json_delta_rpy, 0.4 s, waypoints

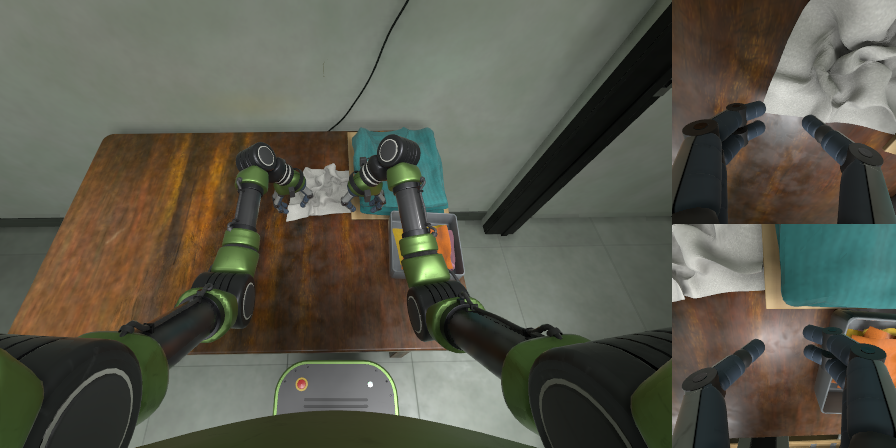R 585 -78 112, 5 -3 -100, 11 -99 4, 40, tips 0 -29 145, 12 28 147, -12 28 147. L 625 131 57, -1 2 -100, 25 -97 -2, 38, tips 0 28 146, 12 -27 147, -12 -27 147. Base. Head 0 60. Camera 101 0 859, 50 0 -87, 0 -100 0

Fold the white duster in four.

{"right": {"position": {"x": 0.1, "y": -0.2, "z": -0.1}, "thumb": {"thumb_x": 0.0, "thumb_y": -0.1, "thumb_z": 0.0}, "index": {"index_x": 0.0, "index_y": 0.1, "index_z": -0.1}, "middle": {"middle_x": 0.0, "middle_y": 0.1, "middle_z": -0.1}}, "left": {"position": {"x": -0.1, "y": -4.3, "z": -41.2}, "rotation": {"roll": 0.0, "pitch": 0.1, "yaw": -5.2}, "thumb": {"thumb_x": 0.0, "thumb_y": -0.4, "thumb_z": -0.1}, "index": {"index_x": 0.0, "index_y": -0.1, "index_z": -0.1}, "middle": {"middle_x": 0.0, "middle_y": -0.1, "middle_z": -0.1}}, "base": {"forward": 0.1, "left": 0.2, "turn_left": 0.0}, "head": {"pan": 0.2, "tilt": 0.0}}
